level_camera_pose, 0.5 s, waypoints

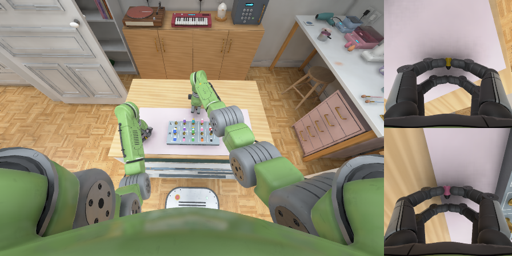R 28 731 539, -3 100 0, -14 0 -99, 8, tips 19 -13 131, 18 11 131, -18 6 129, -18 -6 129. L -281 730 345, -2 100 2, -59 0 -81, 6, tips 18 11 131, 18 -11 131, -18 -6 130, -18 6 130. Base. Camera 747, 0 88 48, 100 0 0
R507683385497600500486500401008t500500500i500500500m500500500r500500500 L430683336498600502441500419006t500500500i500500500m500500500r500500500 B500500500

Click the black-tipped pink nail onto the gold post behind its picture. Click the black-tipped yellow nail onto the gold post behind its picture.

R506678383497600500479500402000t500505497i500492496m500493496r500507496 L430678337498600502439500420000t500496498i500506497m500504498r500496498
